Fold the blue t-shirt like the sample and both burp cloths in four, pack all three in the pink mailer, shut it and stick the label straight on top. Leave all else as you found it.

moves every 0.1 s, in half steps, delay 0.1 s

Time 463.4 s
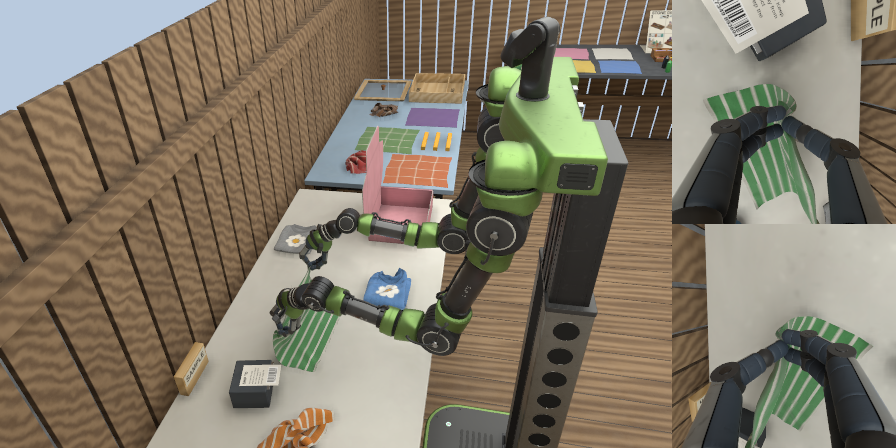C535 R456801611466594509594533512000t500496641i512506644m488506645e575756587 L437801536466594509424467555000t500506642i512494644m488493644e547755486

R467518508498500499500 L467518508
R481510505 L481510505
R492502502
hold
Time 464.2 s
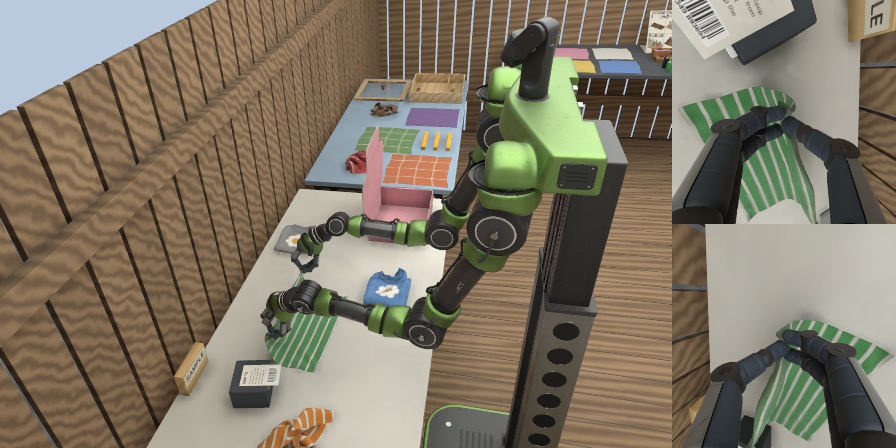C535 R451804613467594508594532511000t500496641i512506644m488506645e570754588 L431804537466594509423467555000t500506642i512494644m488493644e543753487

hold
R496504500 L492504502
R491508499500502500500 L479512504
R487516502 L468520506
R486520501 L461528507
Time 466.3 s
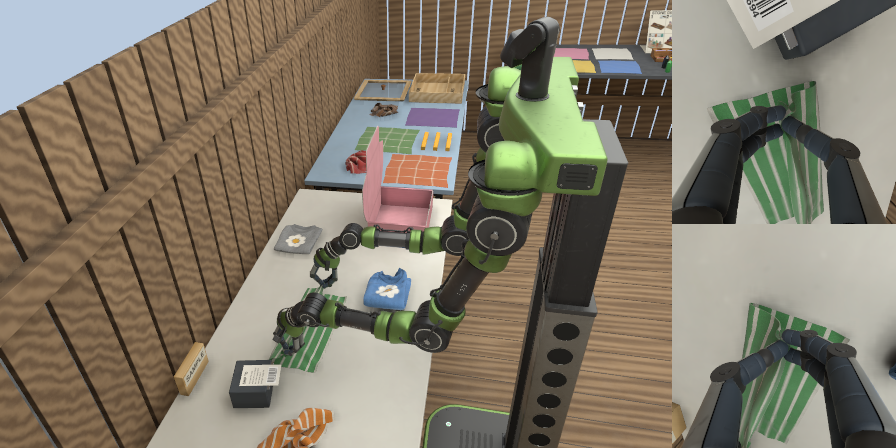C535 R469818606481598505598519505000t500496641i512506644m488506645e582758585 L443819532481598505418482555000t500506642i512494644m488493644e547755485

R544522485496502488500 L539520486497498489500
R544524485496502488500 L541522487497498489500
R542524485496502488500 L541524487497498489500
R542526485497502489500 L538524488497498489500
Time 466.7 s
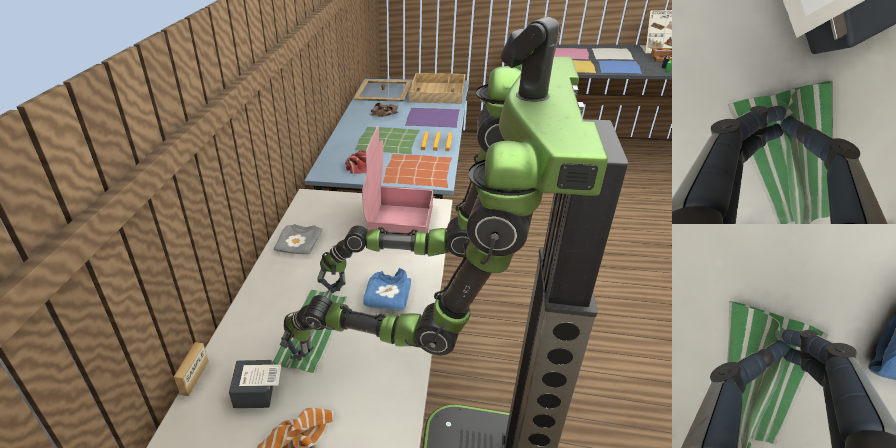C535 R476822604487599503599513504000t500496641i512506644m488506645e584758584 L449822530487599504417487554000t500506642i512494644m488493644e549756484

R538528488497502489500m500486493 L533526487497500486500
R535530489496502488500 L531528488497500486500
R526530492497500489500 L524526491497500489500
R520526494498500492500 L518522494498500492500
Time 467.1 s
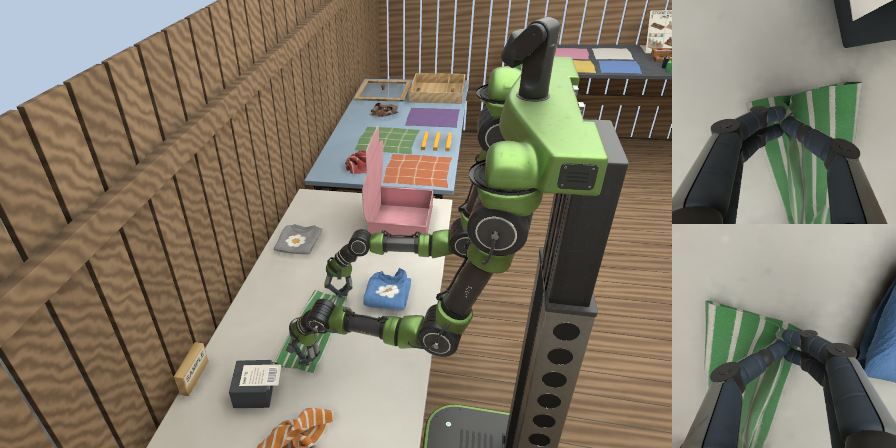C535 R483827601494600501600506503000t500496641i512506644m488506645e587759583 L455828528494600502416494554000t500506642i512494644m488493644e551756483

R511516497499500495500 L509514496
hold
L504504498
hold
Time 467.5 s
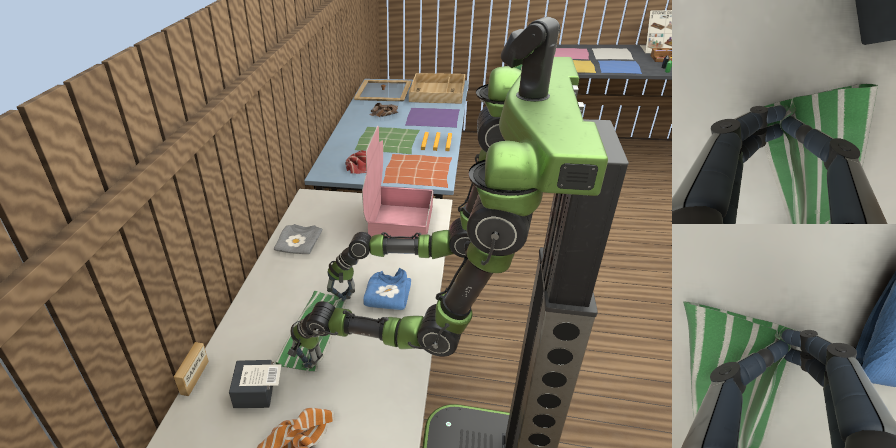C535 R484830601497600501600503503000t500496641i512506644m488506644e587759583 L456830527496600501416496554000t500506642i512494644m488493644e550756484

hold
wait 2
R504498498 L505498499t500484492
R507498497t500509496i500491496m500491496 L508498498t500490495i500508496m500508496
R509498496t500497501i500501500m500501500 L508498498t500501501i500498500m500499500
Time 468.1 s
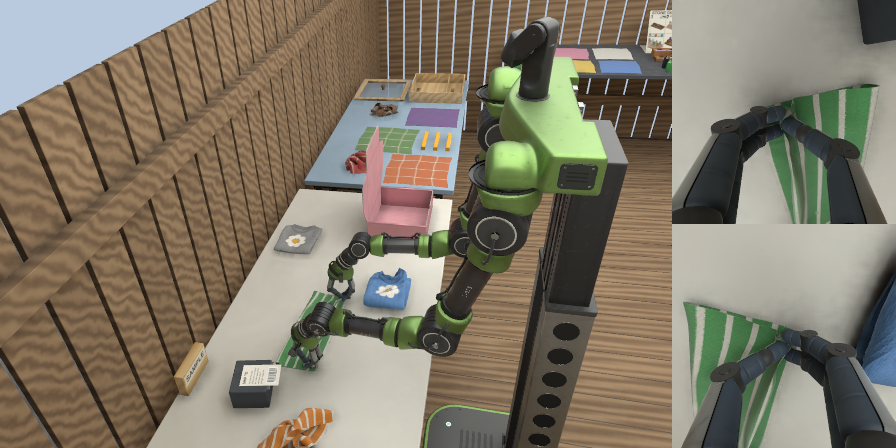C535 R484830601497600501600503503000t500496641i512506644m488506645e587759583 L456830527496600501416496554000t500506642i512494644m488493644e551756483

R511500497t500489504i500508502m500508502 L509498496t500510503i500491502m500491502
R511500497t500485504i500512502m500512502 L508498498t500513504i500489502m500489502
R511498497i500509502m500509502 L509498496i500491502m500491502
R509498496t500491501i500508501m500508501 L510498499t500508501i500493501m500493501
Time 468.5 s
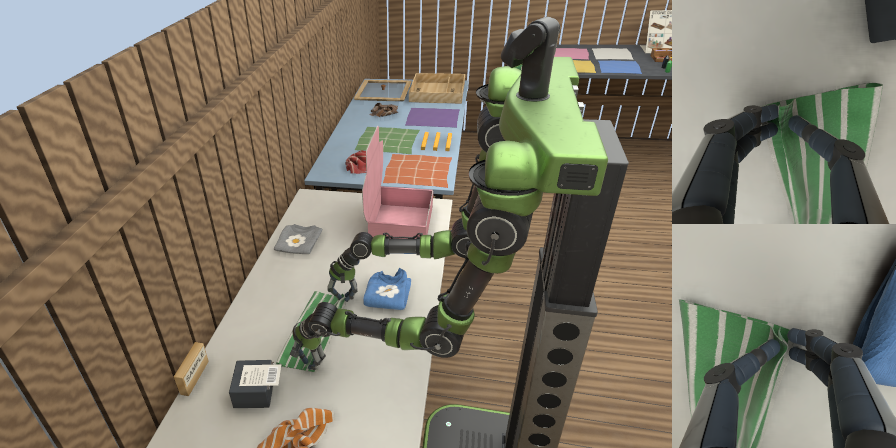C535 R486830601497600501600503503016t500483645i512516647m488516647e588759583 L458830527496600501416496554017t500517645i512484646m488483646e552757483

R509498496t500496500i500504500 L511498497i500495500
R509498496t500495500i500505500m500506500 L511498497t500505500i500495500m500495500
R511498497t500497500 L509498496t500504500i500496500m500496500
R511498497t500495500i500505500m500505500 L509498496t500504500i500495500m500496500
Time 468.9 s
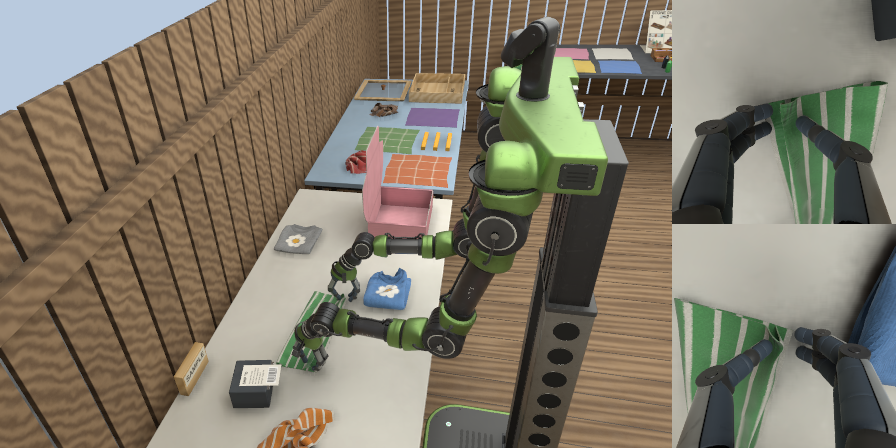C535 R487830600497600501600503503028t500477645i512521647m488522647e590759583 L459830527496600501416496554028t500523645i512478646m488478647e554757482

R511498497i500504500 L509498496t500504500i500496500m500496500
R509498496t500495500i500505500m500505500 L511498497t500504500i500495500m500496500
R509498496i500504500 L511498497t500504500m500496500
R509498496t500496500i500505500m500505500 L511498497t500504500i500496500m500495500
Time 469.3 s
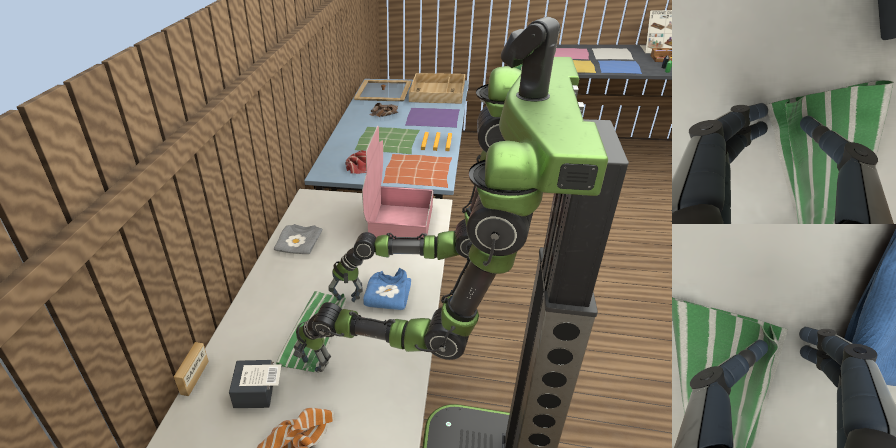C535 R488829600497600501600503503036t500472645i512526647m488526647e591759582 L460829526496600501416496554037t500528645i512474646m488474647e555757482

R511498497t500497500 L509498496
R510498499 L509498496m500498500
R510498499 L509498496
R511490497 L512490496
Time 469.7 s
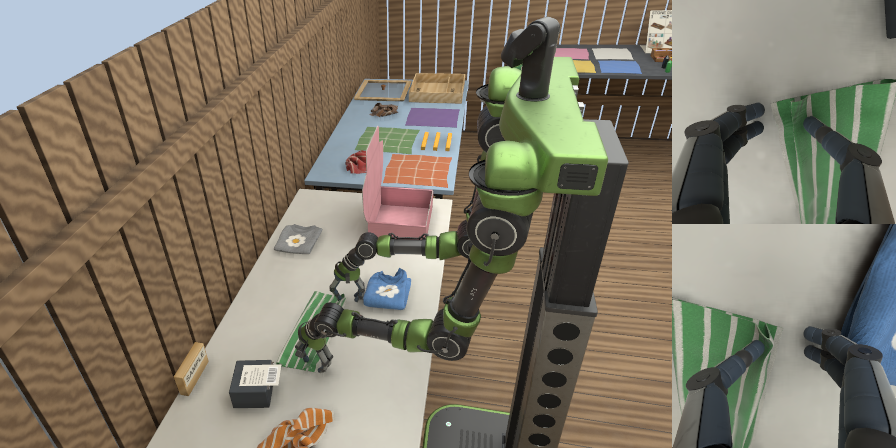C535 R490829600497600501600503503044t500469645i512530647m488530647e593759582 L462829526496600501416496554043t500531645i512471646m488470647e556758481

R514478497 L512478496
R512460496 L512460496
R510448495 L512446496
R504440493 L510440495
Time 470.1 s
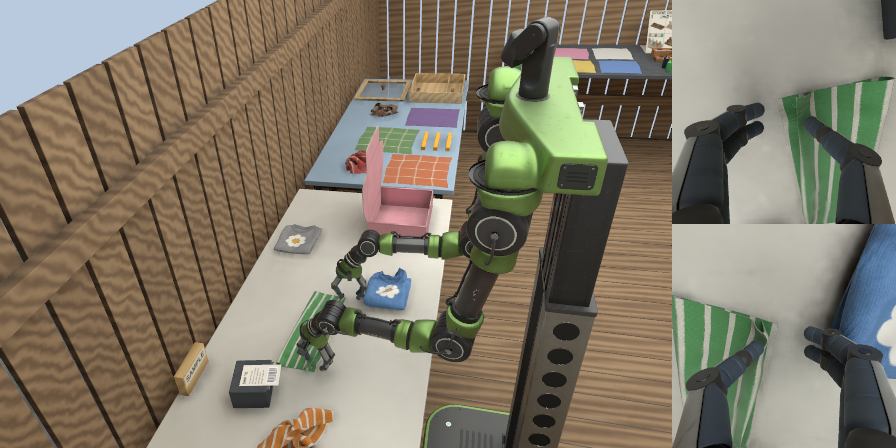C535 R491824599497600501600503502044t500469645i512530647m488530647e595760581 L464824525496600501416496554043t500531645i512470646m488470647e559758480

R499438490 L508440498
R495446490 L504446500
R492456490 L502456501
L503472499
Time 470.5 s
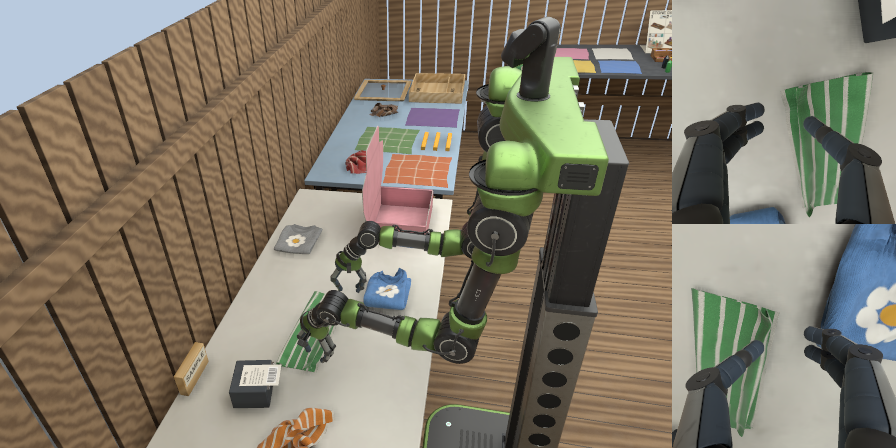C535 R491815598497600501600503503044t500469645i512530647m488530647e595760581 L464815525496600501416496554043t500531645i512470646m488470647e560759479

R498486496
hold
hold
hold
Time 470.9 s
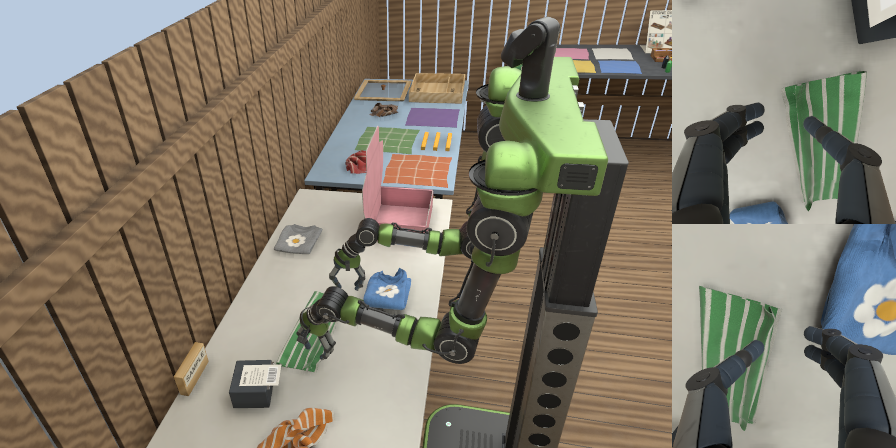C535 R490814597497600501600503503044t500469645i512530647m488530647e595760581 L465814525496600501416496554043t500531645i512470646m488470647e560759479

hold
R501498498 L500498500
Re498512499 Le496512502
R501496498e497520501 Le497520501
Re497530501 Le497530501
Re497536501 L503496499e496536502
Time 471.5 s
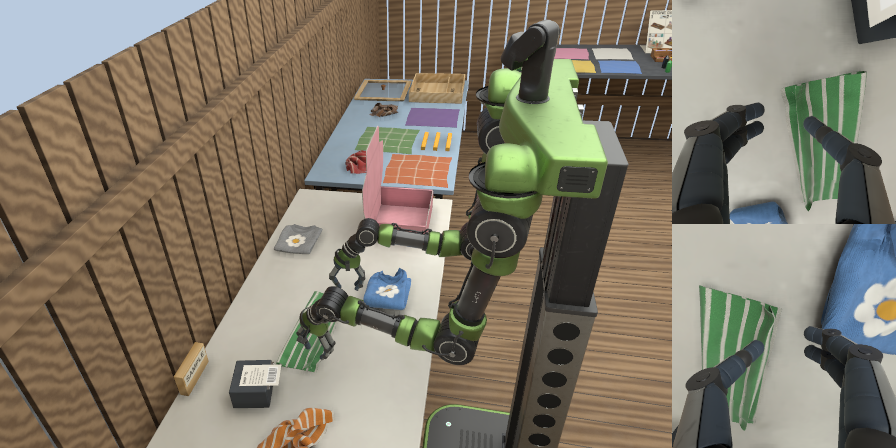C535 R490814597497600501600503503044t500469645i512530647m488530647e595762581 L464814525496600501416496554043t500531645i512470646m488470647e560761480

Re495542501 Le496542502
Re495548501 Le493546503
Re492550502 Le492550505
Re492552502 Le491552504
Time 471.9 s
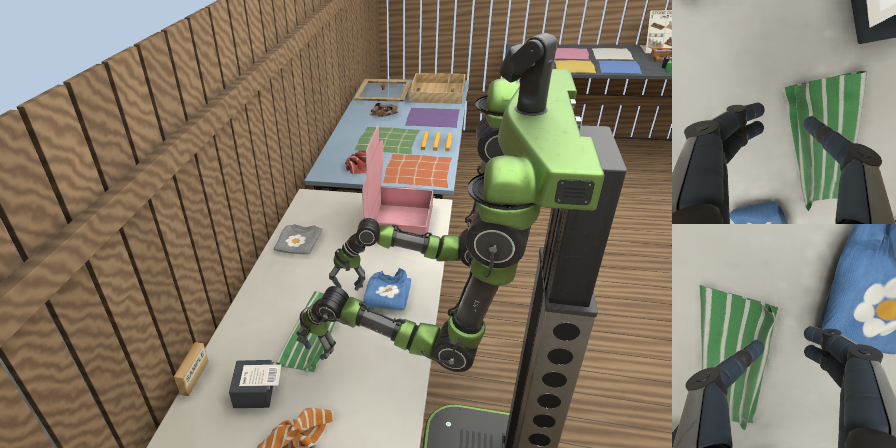C535 R490813597497600501600503503044t500469645i512530647m488530647e594768581 L465813525496600501416496554043t500531645i512470646m488470647e560766480

Re489552503 L500498500e490552505
Re489552503 Le488550504
Re487548502 Le487548506
R503500499e489544503 L503500499e490542505
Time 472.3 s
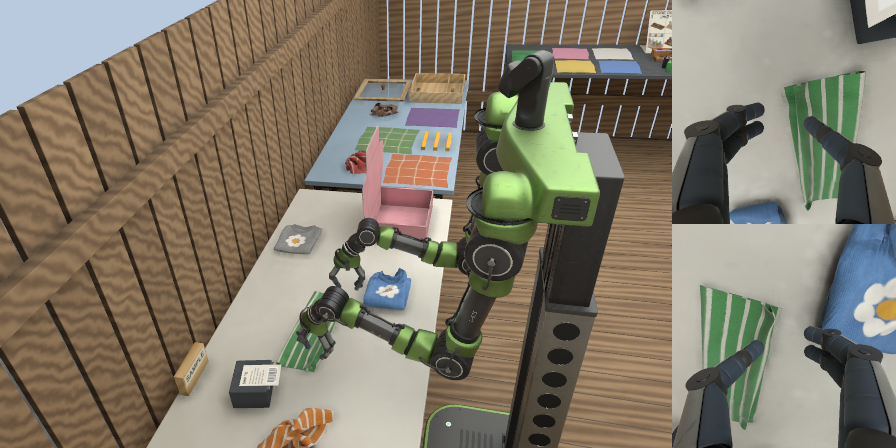C535 R490813597497600501600503502044t500469645i512530647m488530647e592778582 L464813525496600501416496554043t500531645i512470646m488470647e558777480

Re489538503 Le490536505
Re490530501 Le491528504
hold
hold
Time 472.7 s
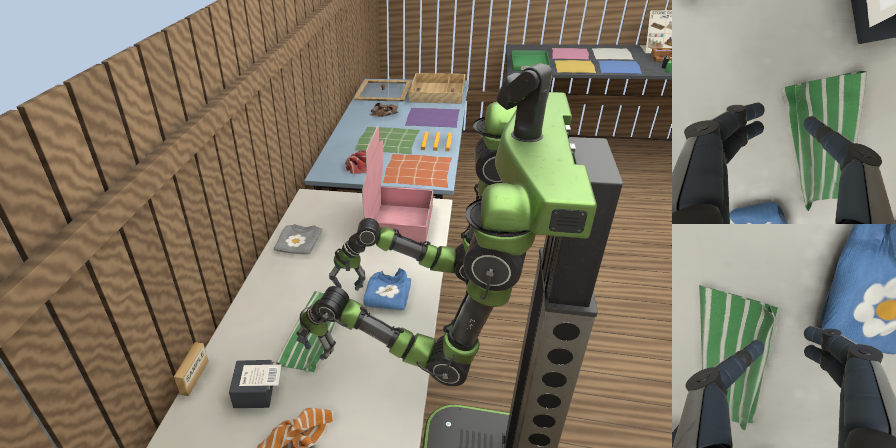C535 R490814597497600501600503503044t500469645i512530647m488530647e591784582 L465814525496600501416496554043t500531645i512470646m488470647e557782481

hold
hold
R489500503500494500500 L502500504499506502500
R475500503500486500500t500499500i500501500m500501500 L505500508499514502500t500501500i500499500m500499500
R453500504499474497500 L508500517500526504500
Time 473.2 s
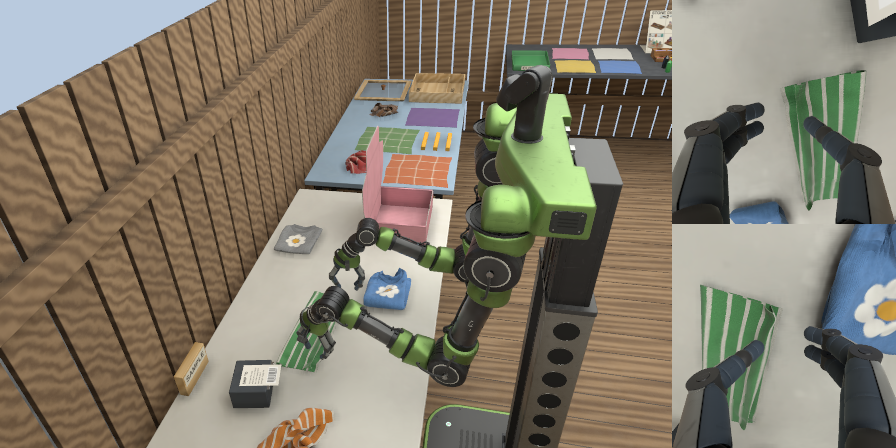C535 R489814597497600501600503505044t500469645i512530647m488530647e589784582 L465813526496600501418496556044t500531645i512470646m488470647e557782481

R440500503498466496500t500499500 L512500523499534506500t500501500i500498500
R432498501498462496500 L512502531499540506500t500501500m500499500
R429498497498460496500t500499500i500501500m500501500 L513502533498542508500t500501500m500499500
R432498492499460497500 L514502534499544506500t500501500
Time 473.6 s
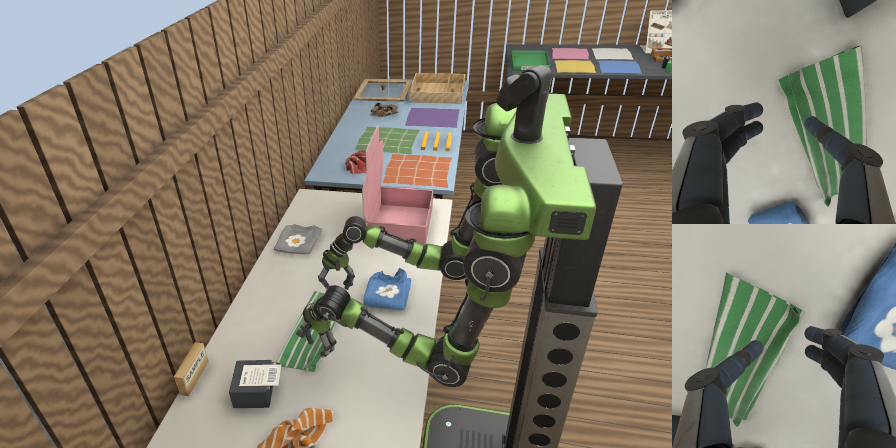C535 R478814598499600499597501525046t500468645i512531647m488531647e577781585 L466814530493600501431494572046t500532645i512469646m488469647e558782481

R435498488498460496500t500499500i500501500m500501500 L514500534499544506500t500501500i500499500m500499500
R438498483498460496500t500499500 L515502537499544506500t500501500
R441496481498460496500t500499500i500501500m500501500 L514502539499544506500t500501500i500499500m500499500
R446498477499460497500t500499500 L515502542498544508500t500501500m500499500
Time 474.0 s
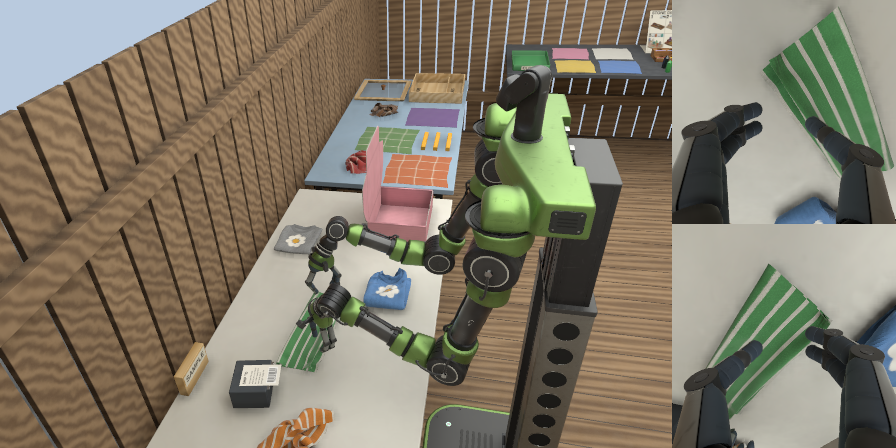C535 R467814595502600499588498547048t500467645i512532647m488532647e564776587 L468814536489599502452493587048t500533645i512468646m488468647e557782482

R450498474498460496500t500499500i500501500m500501500 L515502542498544508500t500501500i500499500m500499500
R455500470498460496500i500501500 L513504543498542508500t500501500m500499500
R457500467496458495500 L512506545499542506500
R460506462496458495500 L511508547496542507500
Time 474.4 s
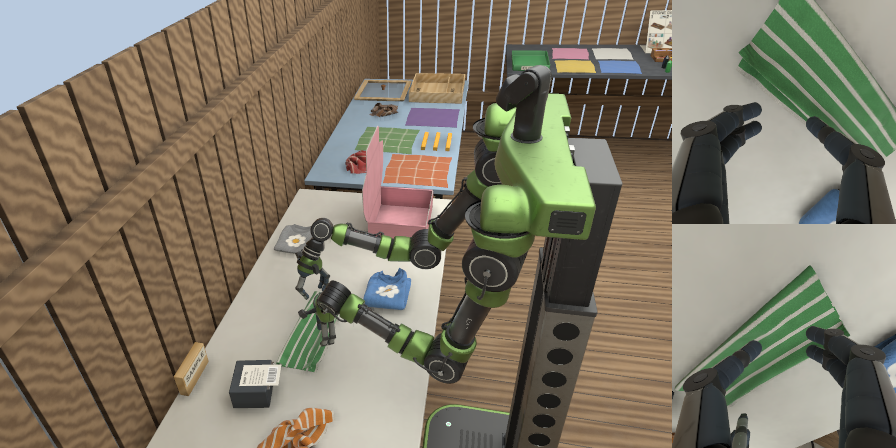C535 R459814590506600498575497566049t500466645i512533647m488532647e554770588 L470815544486599503475493597049t500534645i512467646m488467647e556782484

R459512456495456497500t500499500i500501500m500501500 L509514550496544507500t500501500i500499500m500499500
R460520450495456497500 L509518555496544507500
R462526444495456497500 L508522556496542507500
R464530440495458497500 L504524559496542507500
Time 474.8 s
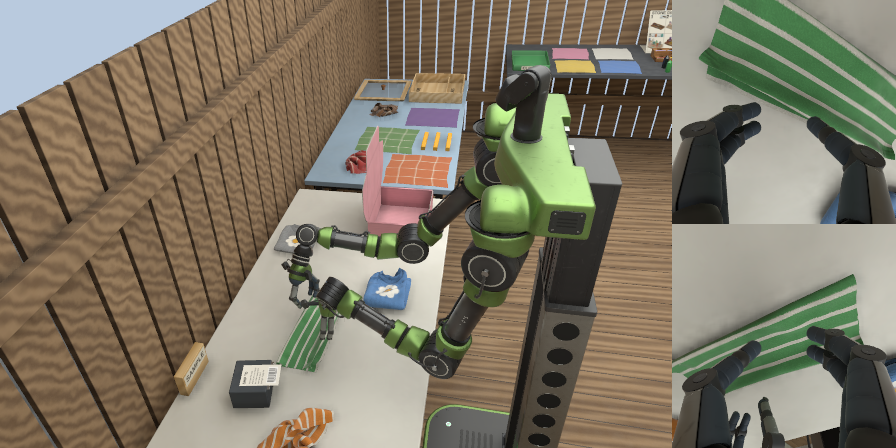C535 R453816584508600498558497581050t500466645i512533647m488533647e546765588 L471817551483598504497495600050t500534645i512467646m488467647e553781486

R466532437495458497500i500501500m500501500 L504526559495542509500m500499500
R474528442495464497500 L503522553496536507500
R482520452497472498500 L505518543497528505500
R491512469498484499500 L503510525498518503500
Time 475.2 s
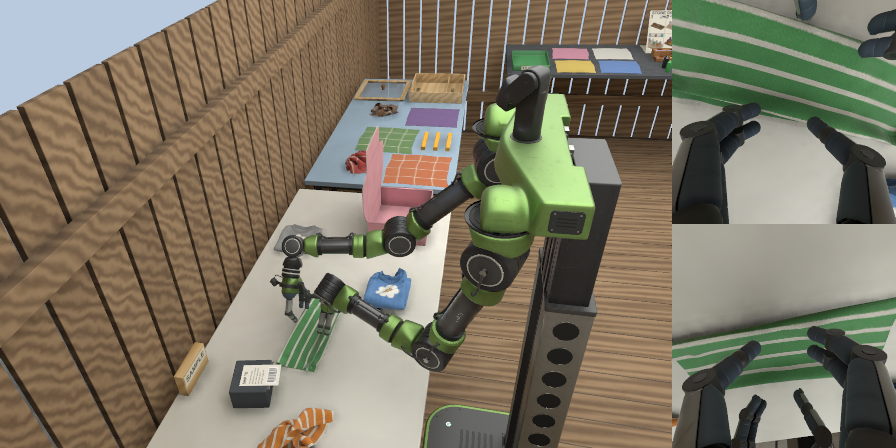C535 R447822573512599497537498593051t500466645i512534647m488534647e533754585 L471822562480598505521499598051t500535645i512467646m488466647e549779492

hold
hold
hold
hold
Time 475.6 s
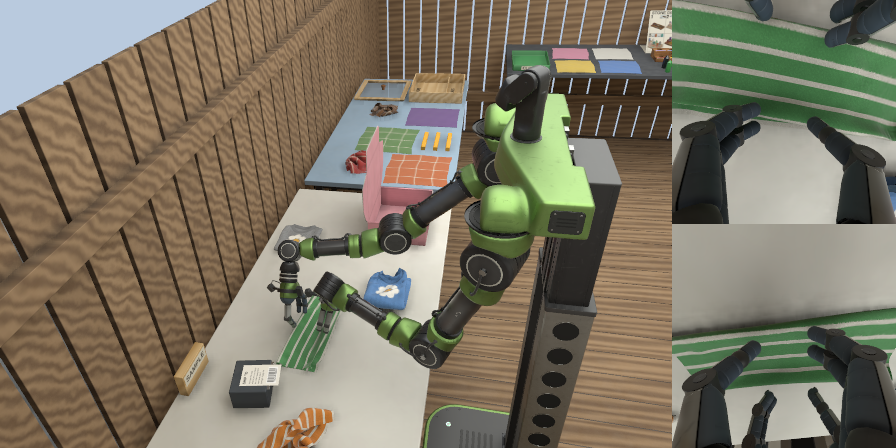C535 R446823571512599497534499594051t500466645i512534647m488534647e531752584 L471823563479598505525500597051t500535645i512467646m488466647e548778493

R504504500501500503500 L497504501499502497500
R507510500500500507500 L496512500
R507520500503500511500 L495520501498506496500
R508526498503500514500 L495526501496508495500
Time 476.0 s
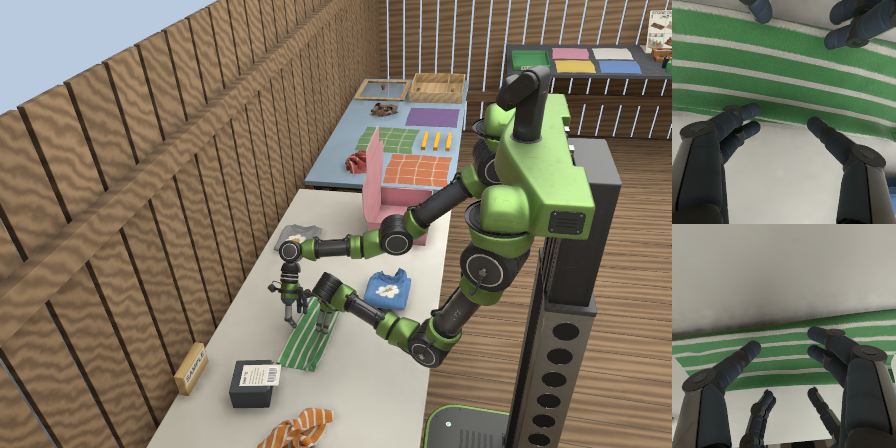C535 R447825571509600498534499594051t500466645i512534647m488534647e533754584 L470825563481598505527500596051t500535645i512467646m488466647e547778493

R505530499504500512500 L497532501498508496500
R505534499 L500532500
R503530499 L500528500
R503522499 L500522500
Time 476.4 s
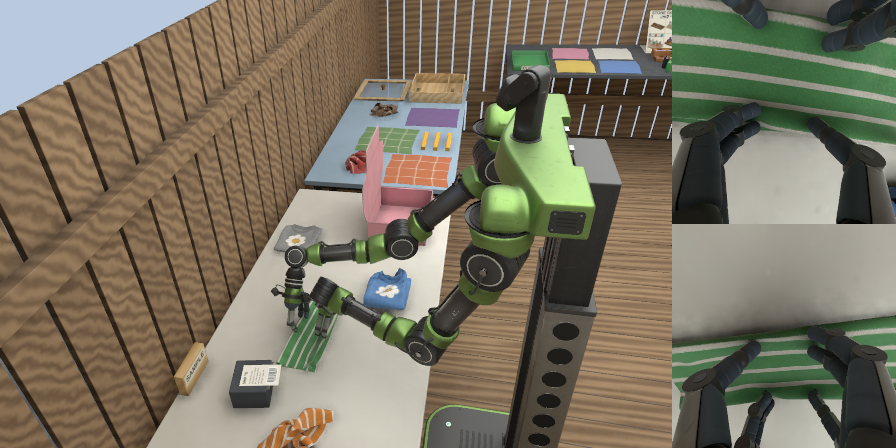C535 R447830571504600499533499594051t500466645i512534647m488534647e536757583 L470830564483598505530501595051t500535645i512467646m488466647e545777494

R504514500 L500514500
Rt500498501
Rt500497501
hold
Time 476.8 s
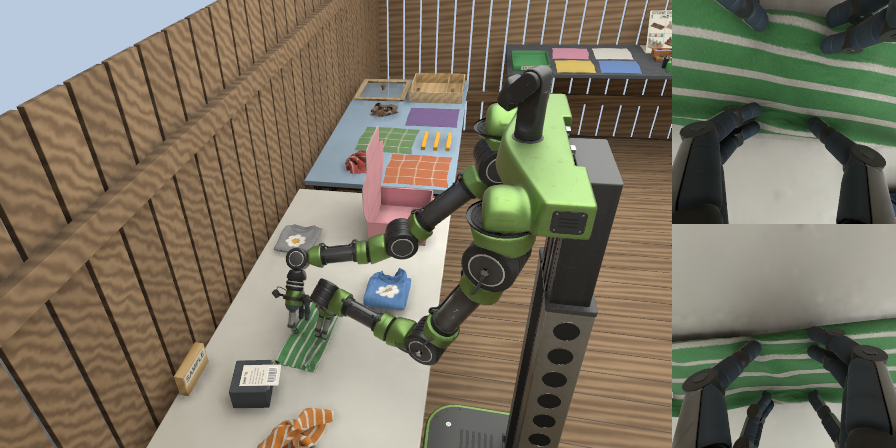C535 R447831571503600500534499594050t500466645i512534647m488533647e536757583 L470831564482598504530501595051t500535645i512467646m488466646e545777495

hold
Rt500502500i500498500m500498500 Lt500497500i500502500m500501501
Rt500507499i500495499m500494499 Lt500491499i500506500m500506500
Rt500511498i500492499m500491498 Lt500485497i500511498m500511499
Ri500492499 Lt500487497i500511498m500512499
Rm500494499 L503506499501500498500
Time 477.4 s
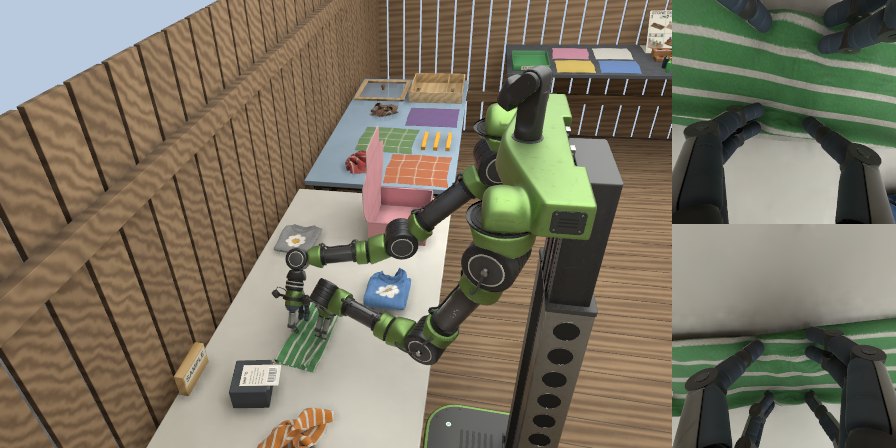C535 R447831571503600500533499594038t500473644i512529646m488528646e536757583 L469831564482598504530501595034t500524644i512474645m488470645e544777495

Rt500502500m500497500 Lt500498500i500503500
R503502499t500500501i500498501m500499501 Lt500501501i500501501m500503501
Rt500499501 Lt500502502i500499501
Lt500503501i500499501m500500501
Rt500497501i500500501m500502501 Lt500504501i500497501m500499501
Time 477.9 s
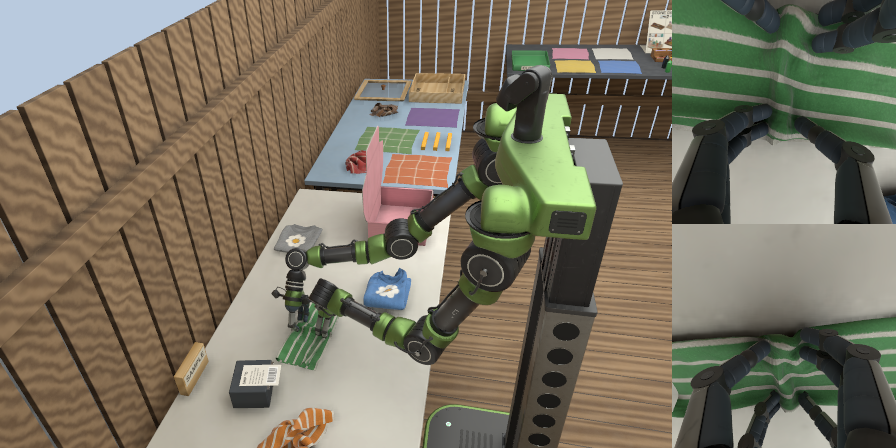C535 R447831571503600500534499594032t500476644i512526646m488524646e536757583 L469831564483598504530501595027t500521644i512478646m488476645e544776495

Rt500496502i500501501m500503501 Lt500506501i500495501m500497501
Rt500495502i500502501 Lt500506502i500495501m500496502
Rt500495501m500503500 Lt500505501
Rm500503500 L504506498m500496502
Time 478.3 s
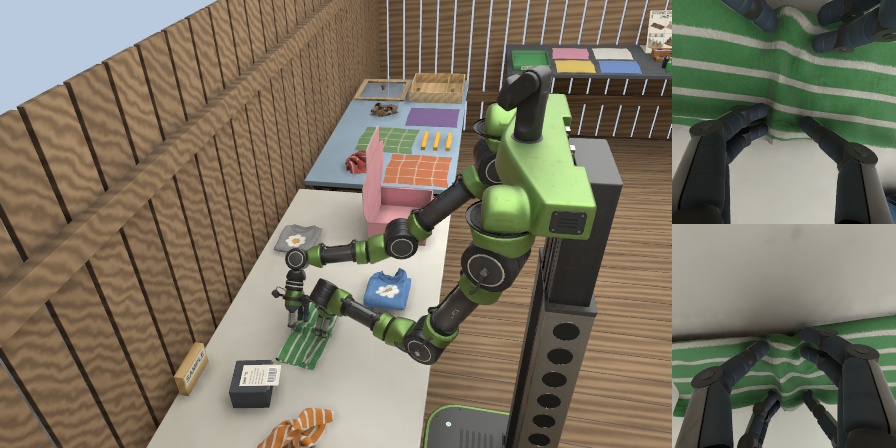C535 R447831571503600500534499594035t500474645i512526646m488526647e536757583 L469831564483598504530501595036t500527646i512473647m488475645e544776495

Rt500498500i500500501m500501500 Lt500499500i500501500m500499502
Lt500496499i500503499m500499501
Rt500504499i500497499m500496499 Lt500492498i500506499m500503500
Rt500508498i500494499m500493499 Lt500489497i500509498m500506499
Rt500511497i500492498m500492498 Lt500493498i500506499m500505500
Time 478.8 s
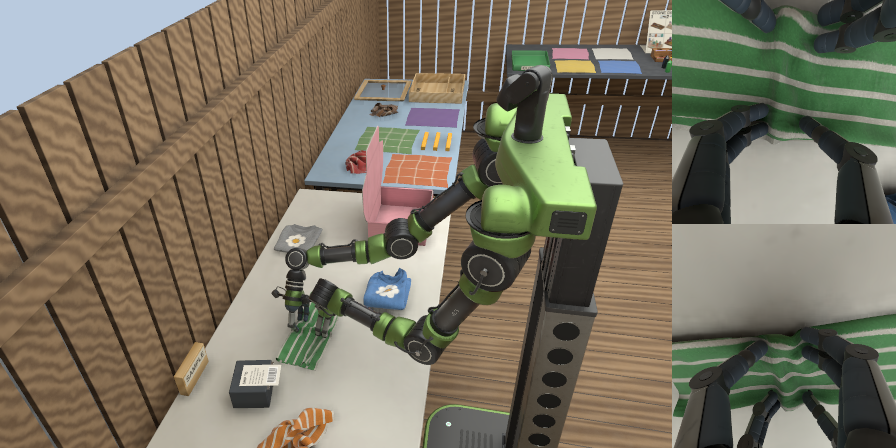C535 R447831571503600500534499594033t500475645i512525646m488525646e536757583 L469831564483598504530501595029t500523644i512477646m488476645e544776495

Rt500507498i500494499 Lt500497500i500503500m500503501
Rt500508498i500493499m500493499 Lm500502501
Rt500504500i500496500m500496500 Lt500501501m500501501
Rt500507499i500494499m500494499 Lt500498500i500502500m500503500
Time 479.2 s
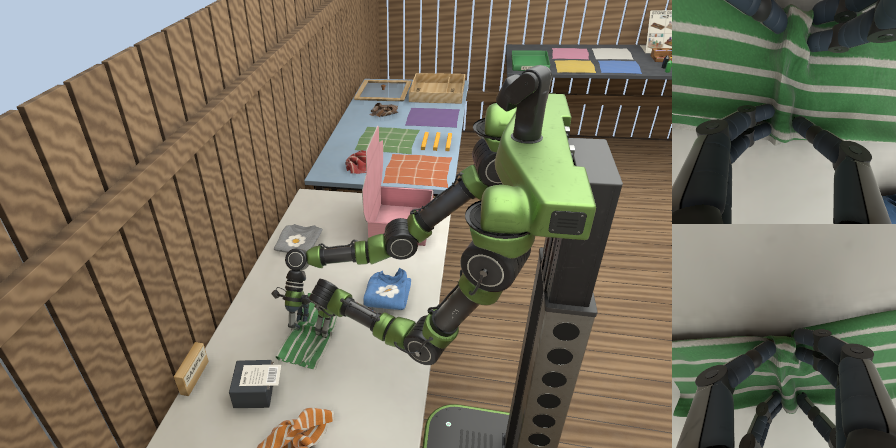C535 R447832571503600500533499594015t500485642i512517644m488518645e536757583 L469831564483598504530501595021t500518644i512481646m488480645e544777495

Rt500504500 Lt500497499i500503499m500504500
Rt500505499i500495499m500495499 Lt500491497i500507498m500508499
Rt500502500i500497500m500497500 Lt500487496i500510497m500511498
Rt500505498i500495499m500495499 Lt500483493i500514495m500514496
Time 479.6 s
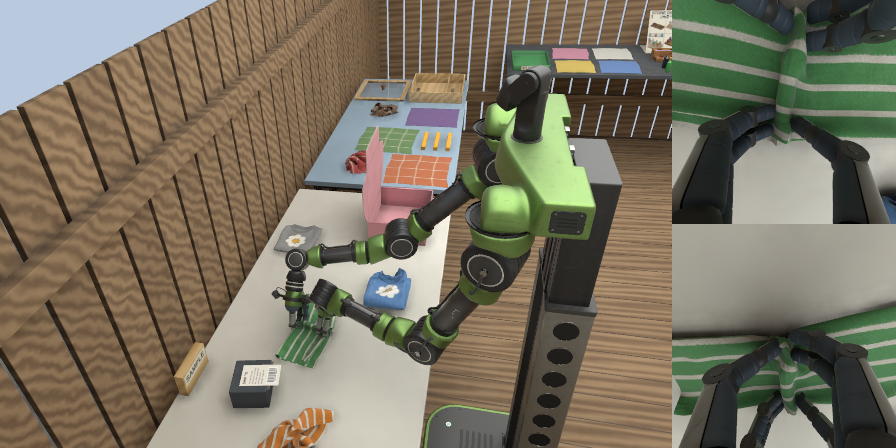C535 R447832571504600500534499594005t500490642i512513644m488513644e536757583 L469831564483598504530501595011t500513642i512485645m488485644e544777495

Rt500504500i500496500 Li500512496m500512497
Rt500509497i500492498m500492498 Lt500489495i500511497m500511497
Ri500492498 Lt500491496i500508497m500510497
Rt500513494i500488496m500488496 Lt500488494i500511496m500513496
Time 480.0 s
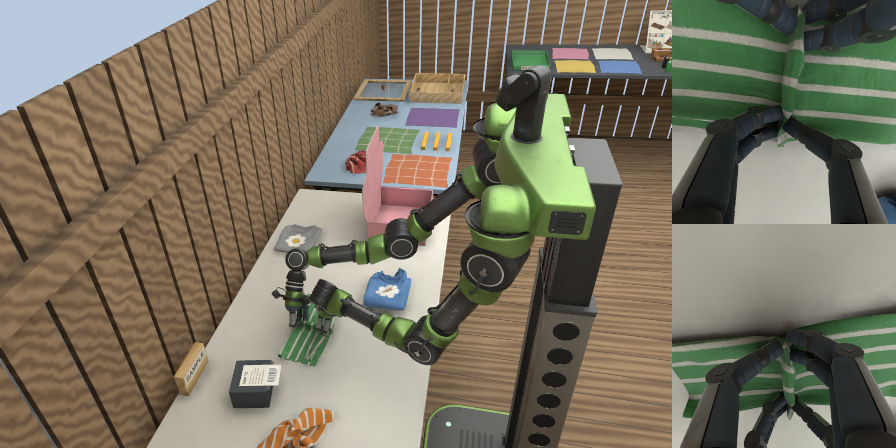C535 R447832571504600500534499594001t500492642i512510644m488511644e536757583 L469831564483598504530501595000t500507640i512492644m488489644e544777495

Lt500487493i500511495
Rt500515492i500487495m500486495 Lt500486493m500514495
Rt500516491i500486494m500486494 Li500511495
Rt500517491
Rm500486494 Li500512495
hold
Lt500486493
Lm500514495
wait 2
R503490499 L505494499t500485493
R503480499 L505484499
R503464499 L504468500i500513494m500515494
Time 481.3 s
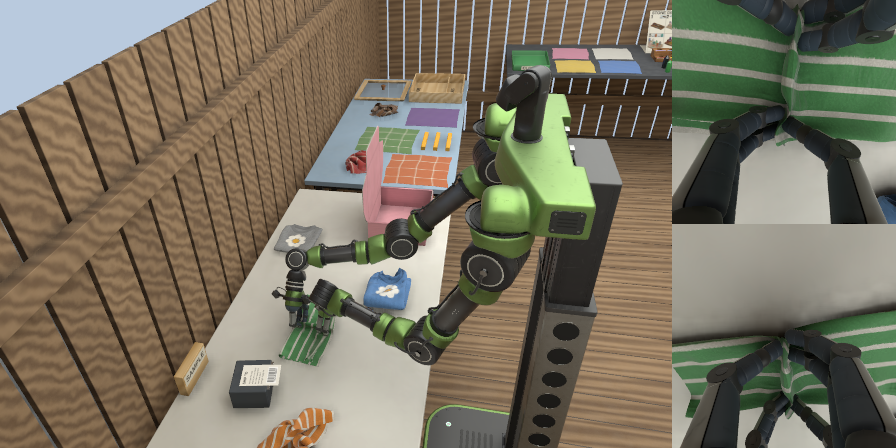C535 R447831571504600499534499594001t500492642i512509644m488510645e536757583 L469830564483598504530501595000t500506641i512492644m488490644e545777495

R500450500 L503454499t500485492
R500442500 L503444499
R503440499 L503442499
R503440499 L503442499
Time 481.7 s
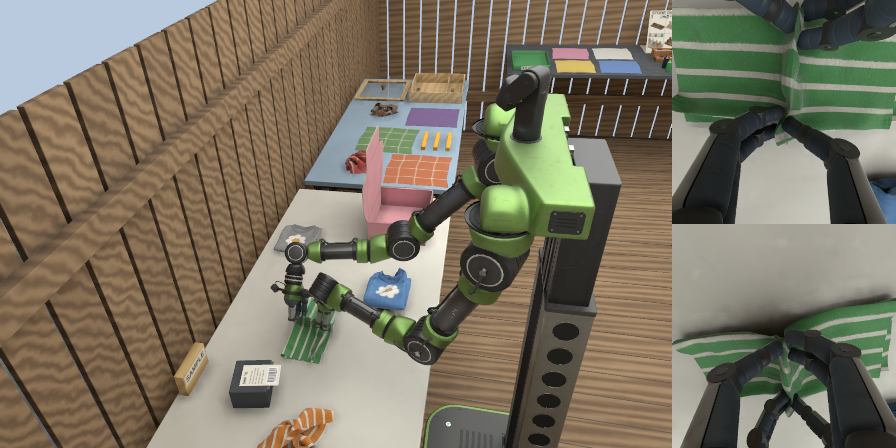C535 R447822571503600499534499594001t500492642i512509644m488510645e538759583 L469822564483598505530501595000t500506641i512492644m488490645e544777495

R502440501 L503442499
R500440500 L503442499
R500440500 L503440499
R501440498 L503440499
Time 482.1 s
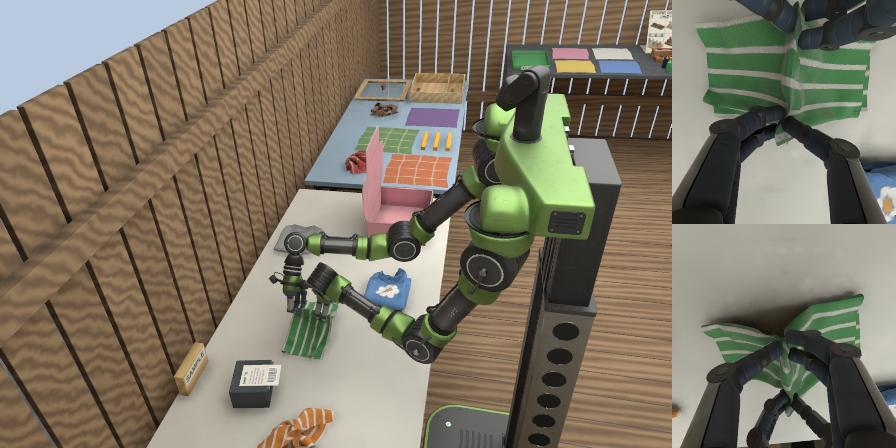C535 R447813571503600500534499594001t500492642i512509644m488510645e538759583 L470813564483598505530501595000t500506641i512492644m488490645e543776496

R501440498 L503440499
R501440498 L504442498
R503440499 L504442498
R502442501 L503442499
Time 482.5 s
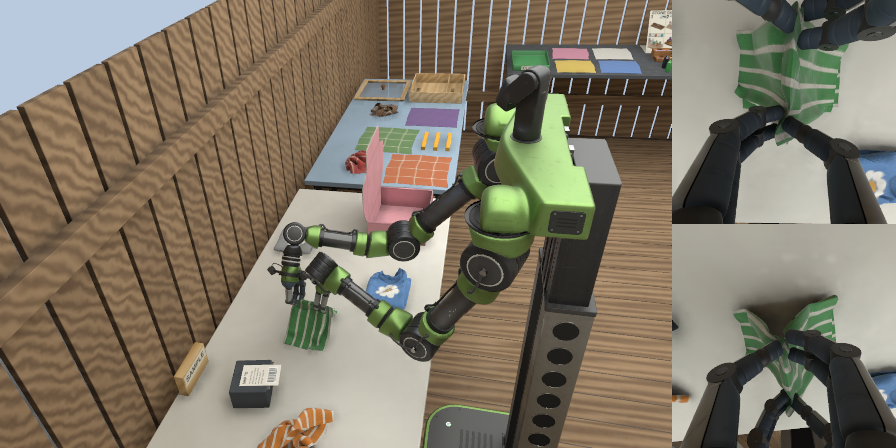C535 R447803571503600500534499594001t500492642i512509644m488510645e537758583 L470803564483598505530501595000t500506641i512492644m488490645e541775497

R502440501 L501440498
R500440500 L503440499
R501442498 L503442499
R501450498 L503450499
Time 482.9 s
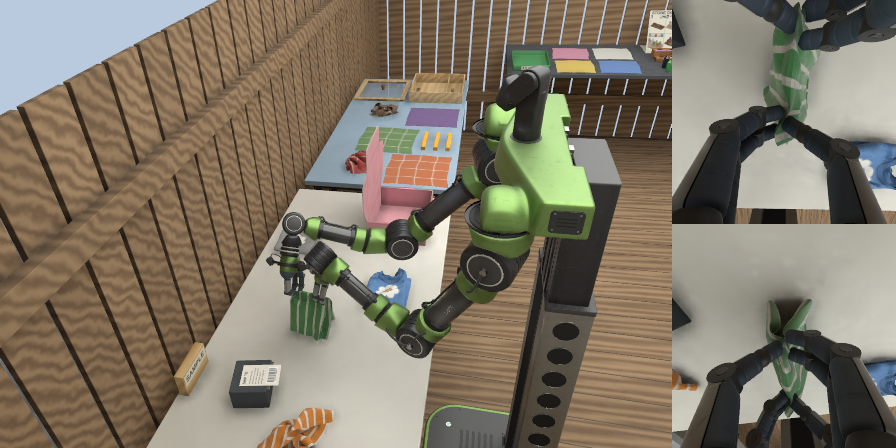C535 R447794571504600500534499594001t500492642i512509644m488510645e536757583 L470794564483598505530501595000t500506641i512492644m488490645e539773499

R501460498 L503460499
R500474500 L503474499
hold
hold
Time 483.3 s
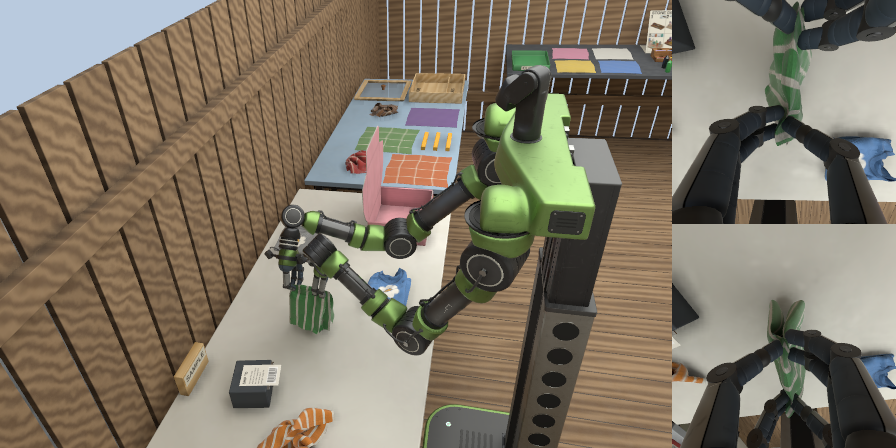C535 R447789571504600499534499594001t500492642i512509644m488510645e535756583 L470789564483598505530501595000t500506641i512492644m488490645e537772500

hold
R503498499
hold
hold
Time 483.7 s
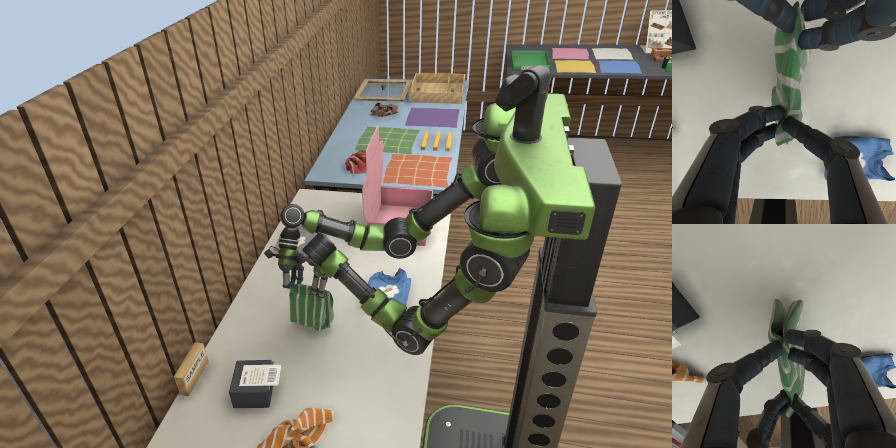C535 R447789571504600499534499594001t500492642i512509644m488510645e535756583 L470788564483598504530501595000t500506641i512492644m488490645e537772500

hold
hold
hold
hold
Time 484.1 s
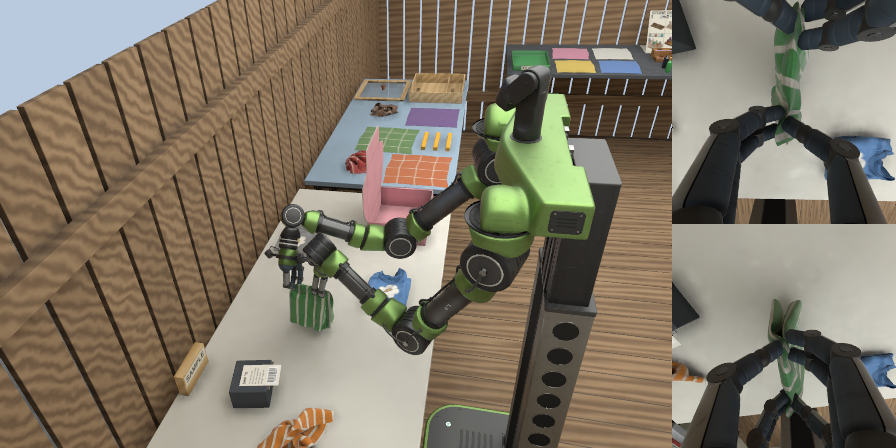C535 R447789571504600500534499594001t500492642i512509644m488510645e535756583 L470789564483598504530501595000t500506641i512492644m488490645e537772500

hold
hold
hold
hold
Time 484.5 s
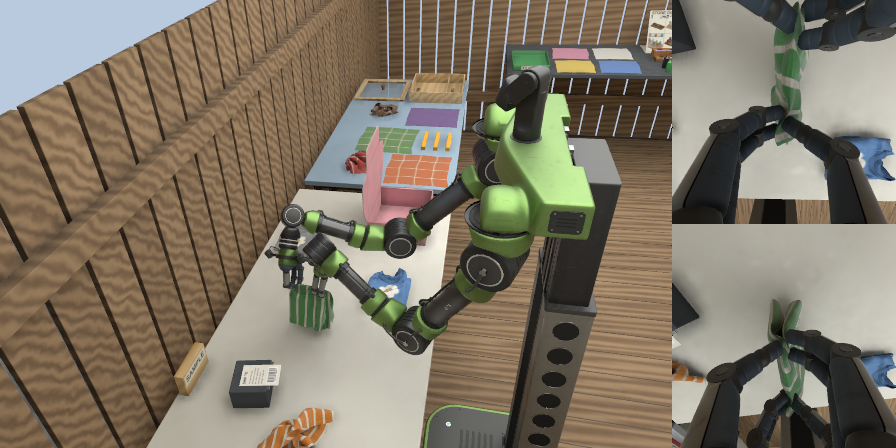C535 R447789571504600500534499594001t500492642i512509644m488510645e535756583 L470789564483598504530501595000t500506641i512492644m488490645e537772500

hold
hold
hold
hold
